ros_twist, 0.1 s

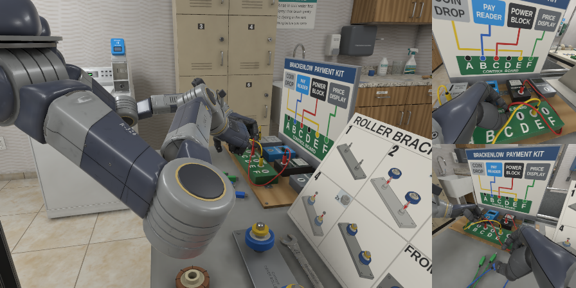R 514 -55 138, 11 56 -82, 98 -19 0, 15, tips 15 26 124, 15 68 125, 7 44 74, -10 40 66, -21 39 60. L 682 60 81, -8 -67 -74, -98 19 -6, 0, tips 16 -37 125, 16 -57 126, 6 -43 70, -10 -41 62, -22 -40 56. Base. Camera 145 -697 426, 43 83 -35, 89 -46 0

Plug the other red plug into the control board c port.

right_twist: {linear: {x: 0.000, y: 0.000, z: 0.000}, angular: {x: 0.00, y: 0.00, z: 0.00}}
right_gripper: {position: 0.015}
right_thumb: {thumb_x: 0.000, thumb_y: 0.000, thumb_z: 0.000}
right_index: {index_x: 0.000, index_y: 0.000, index_z: 0.000}
right_middle: {middle_x: 0.000, middle_y: 0.000, middle_z: 0.000}
right_ring: {ring_x: 0.000, ring_y: 0.000, ring_z: 0.000}
right_little: {little_x: 0.000, little_y: 0.000, little_z: 0.000}
left_twist: {linear: {x: 0.004, y: 0.002, z: -0.016}, angular: {x: 0.00, y: 0.00, z: 0.00}}
left_gripper: {position: 0.000}
left_thumb: {thumb_x: 0.000, thumb_y: 0.000, thumb_z: 0.000}
left_index: {index_x: 0.000, index_y: 0.000, index_z: 0.000}
left_middle: {middle_x: 0.000, middle_y: 0.000, middle_z: 0.000}
left_ring: {ring_x: 0.000, ring_y: 0.000, ring_z: 0.000}
left_little: {little_x: 0.000, little_y: 0.000, little_z: 0.000}
cmd_vel: {linear: {x: 0.000, y: 0.000}, angular: {z: 0.00}}
